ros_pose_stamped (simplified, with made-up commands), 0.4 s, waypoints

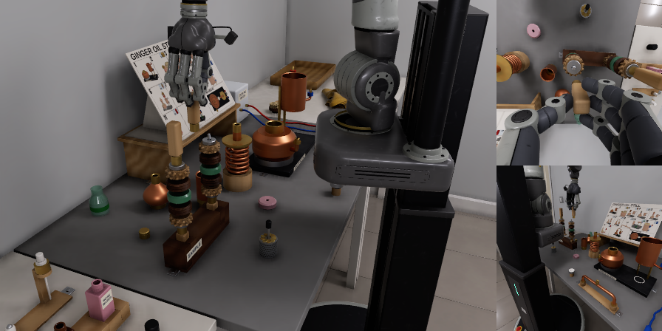R 455 54 1151, 3 9 -100, 23 97 9, 20, tips 0 -20 175, 30 12 176, 0 23 179, -30 12 176. Base. Camera 166 1052 1477, 14 -88 -44, -99 -16 0
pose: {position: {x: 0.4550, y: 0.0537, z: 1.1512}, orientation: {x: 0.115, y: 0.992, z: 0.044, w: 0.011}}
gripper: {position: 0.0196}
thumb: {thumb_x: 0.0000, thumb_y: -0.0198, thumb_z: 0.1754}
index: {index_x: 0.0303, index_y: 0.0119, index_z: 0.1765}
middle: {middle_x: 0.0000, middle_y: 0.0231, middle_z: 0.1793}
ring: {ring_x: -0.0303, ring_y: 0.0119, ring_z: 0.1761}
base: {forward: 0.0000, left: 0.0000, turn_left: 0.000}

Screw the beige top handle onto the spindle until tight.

pose: {position: {x: 0.4456, y: 0.0507, z: 1.1590}, orientation: {x: 0.112, y: 0.993, z: 0.043, w: 0.006}}
gripper: {position: 0.0046}
thumb: {thumb_x: 0.0000, thumb_y: -0.0116, thumb_z: 0.1724}
index: {index_x: 0.0303, index_y: 0.0118, index_z: 0.1765}
middle: {middle_x: 0.0000, middle_y: 0.0076, middle_z: 0.1739}
ring: {ring_x: -0.0303, ring_y: 0.0117, ring_z: 0.1756}
